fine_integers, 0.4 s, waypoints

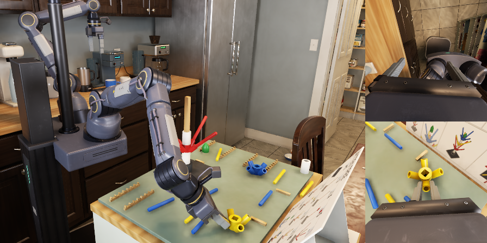R 80 -824 38, 58 -34 -74, -51 -86 0, 19. L 249 249 408, 0 0 -100, 0 -100 0, 110. Base. Camera -473 -1258 580, 63 70 -33, 75 -66 2
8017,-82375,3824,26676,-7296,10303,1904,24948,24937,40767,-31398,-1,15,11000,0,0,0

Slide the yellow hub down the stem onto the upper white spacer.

7954,-82361,4400,26668,-7292,10306,0,24930,24945,40769,-31398,-1,12,11000,2,2,0
